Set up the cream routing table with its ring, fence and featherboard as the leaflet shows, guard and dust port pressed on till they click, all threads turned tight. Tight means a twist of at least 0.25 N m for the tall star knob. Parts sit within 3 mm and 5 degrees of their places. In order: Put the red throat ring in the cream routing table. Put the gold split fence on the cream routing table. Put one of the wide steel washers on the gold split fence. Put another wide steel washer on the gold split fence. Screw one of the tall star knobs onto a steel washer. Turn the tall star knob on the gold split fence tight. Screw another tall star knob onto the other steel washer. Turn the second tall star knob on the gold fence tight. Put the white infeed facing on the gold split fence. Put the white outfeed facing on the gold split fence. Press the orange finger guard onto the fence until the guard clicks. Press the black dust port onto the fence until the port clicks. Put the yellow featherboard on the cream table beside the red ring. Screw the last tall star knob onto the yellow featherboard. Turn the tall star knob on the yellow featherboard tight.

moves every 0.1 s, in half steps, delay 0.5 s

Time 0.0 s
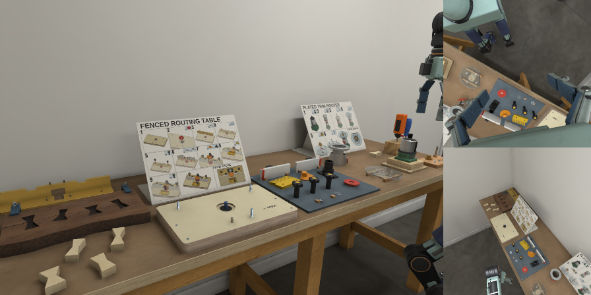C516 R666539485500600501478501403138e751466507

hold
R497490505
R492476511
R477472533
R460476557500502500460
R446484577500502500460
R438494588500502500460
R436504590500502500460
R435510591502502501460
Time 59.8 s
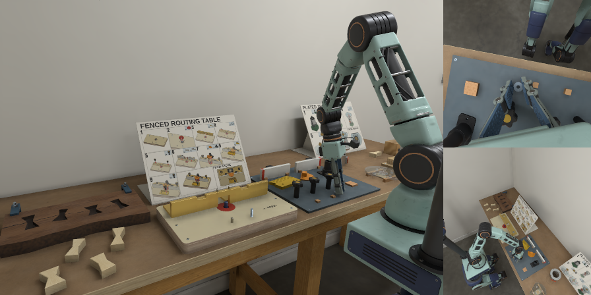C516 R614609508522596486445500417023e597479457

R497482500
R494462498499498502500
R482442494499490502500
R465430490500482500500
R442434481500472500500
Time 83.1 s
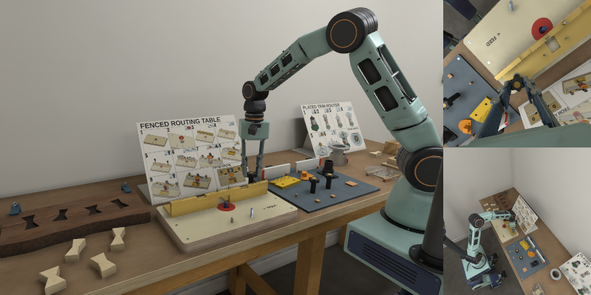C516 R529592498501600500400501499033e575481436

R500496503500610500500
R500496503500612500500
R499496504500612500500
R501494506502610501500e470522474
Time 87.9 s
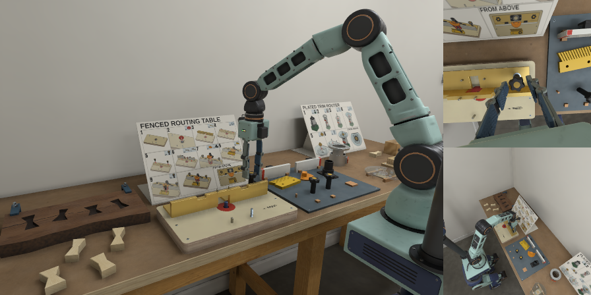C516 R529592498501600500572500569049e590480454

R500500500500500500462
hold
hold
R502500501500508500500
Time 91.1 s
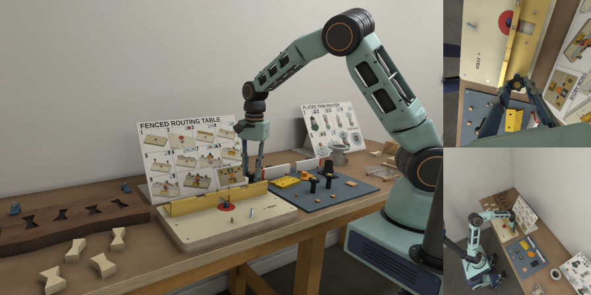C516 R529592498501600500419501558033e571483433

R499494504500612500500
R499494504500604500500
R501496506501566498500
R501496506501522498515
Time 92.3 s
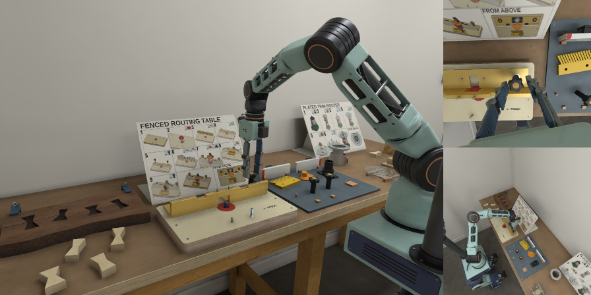C516 R529592499501600500572500569049e559491423

R500500500500390500500
R500500500500390500500e521486519
R500500500500390500500
R500500497500390500500
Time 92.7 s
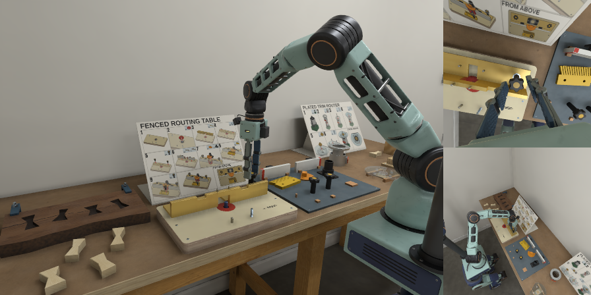C516 R529592499500600500545500589049e562488425

R500500500500390500500
R500500500500390500500
R500500500500388500500
R500500500500390500500
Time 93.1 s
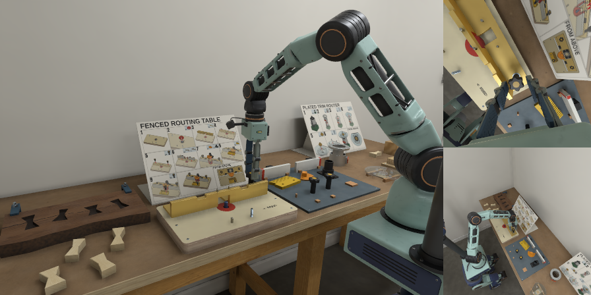C516 R529592499501600500453500588049e569484431

R500500500500392500500
R500500500498390499500e514496515
R501500498498390499500
R500500500500388500500
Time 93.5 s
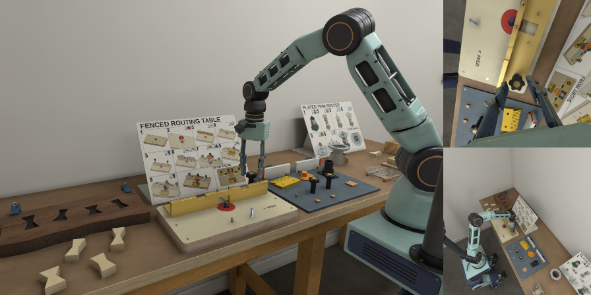C516 R529592499501600500406500534049e573482435

R500500500499390502500
R500500500499390502500
R500500500500390500500
R500500500500390500500
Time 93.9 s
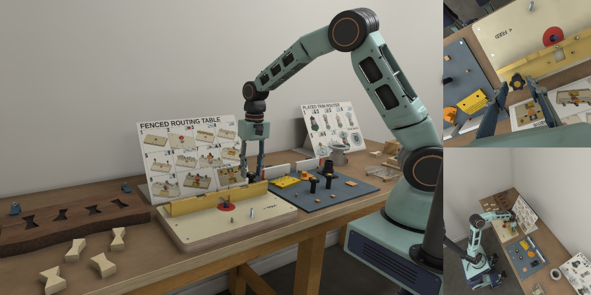C516 R529592499501600500411501454049e577480439

R500500500500390500500
R500500500500390500500e512498511
R501500498499392502500
R498500499499388502500
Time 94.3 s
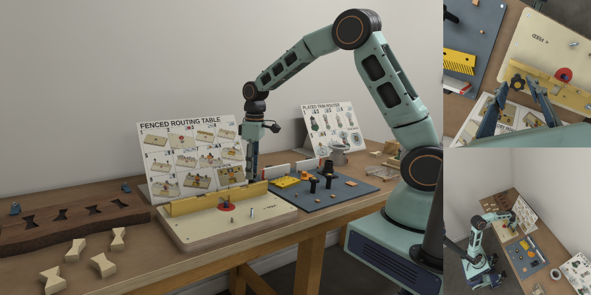C516 R529592499500600499475500403049e581480443

R500500500500390500500
R500500500500390500500
R500500500499388502500
R500500500499390502500
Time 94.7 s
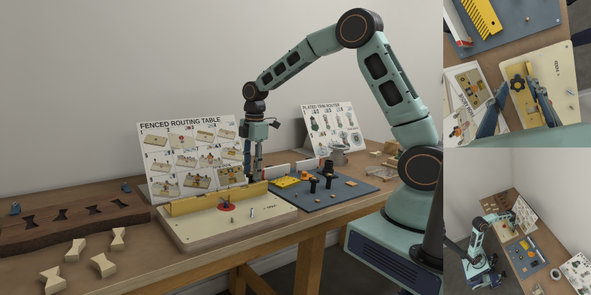C516 R529592499501600500564499423049e585479447

R500500500502388501500e512500511
R500500500502400501500
R501500498499438502500
R502500501498476499500
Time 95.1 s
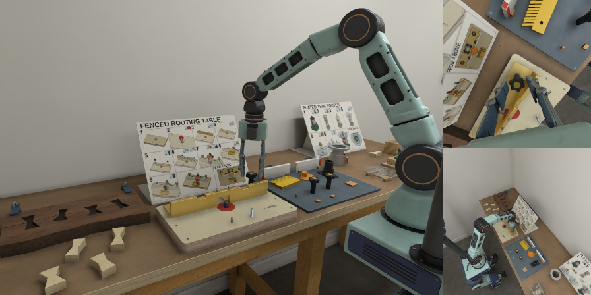C516 R529592499501600500599499486049e587479451

R500500500500496500500
hold
hold
R500500500500502500460
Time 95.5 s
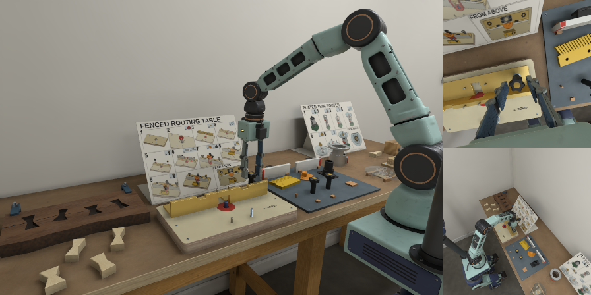C516 R529592499501600500579499562049e590480454

R500500500500502500460
R500500500500500500460
R500500500500500500465
hold
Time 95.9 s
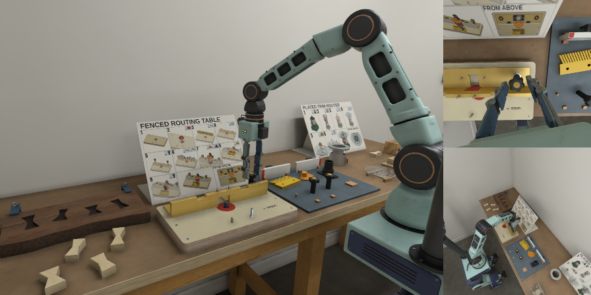C516 R529592499500600500571500570049e591480454

hold
R502500501500506500500
R502500501500544500500
R502500501500584500500
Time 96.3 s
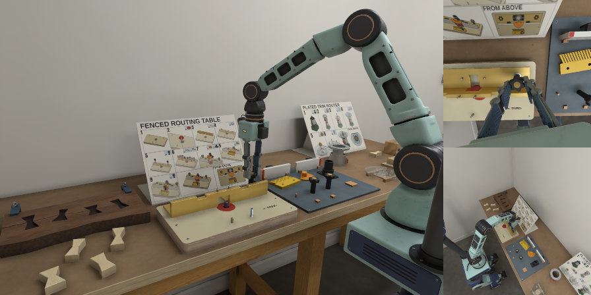C516 R529592498500600500572500570034e591480454

R502500501498602499500
R502500501500606497500
R502500501500604497500
R502500501498604499500
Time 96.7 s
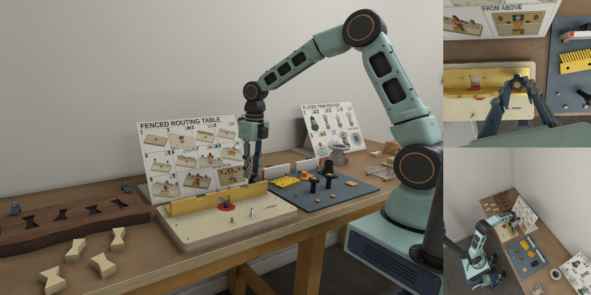C516 R529592498500600500573500568033e591480454

R502500501498606499500
R502500501498604499500e479502481
R502500501498606499500
R502500501498606499500
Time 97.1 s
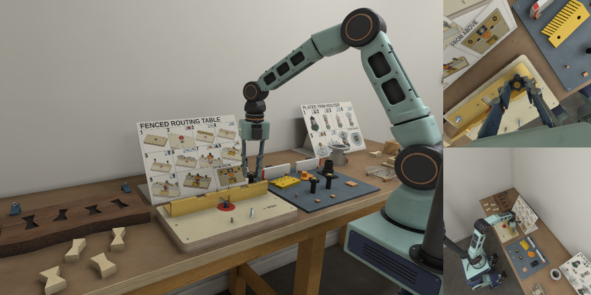C516 R529592498500600500600500505033e588479451

R500500503498606499500
R500498503498606499500
R502498501498602499500
R502498501498606499500
